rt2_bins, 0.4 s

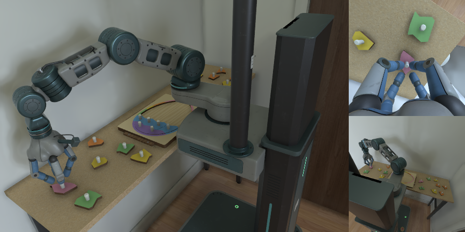R 379 499 860, 0 0 -100, 33 94 0, 24, tips 0 -22 158, 21 0 157, 0 22 157, -22 0 157. Base. Camera -339 800 1454, 53 -67 -52, -81 -58 -8

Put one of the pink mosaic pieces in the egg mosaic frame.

0 128 128 126 128 128 128 216 128 128 128 128 128 128 128 128 128 128 128 128 128 128 128
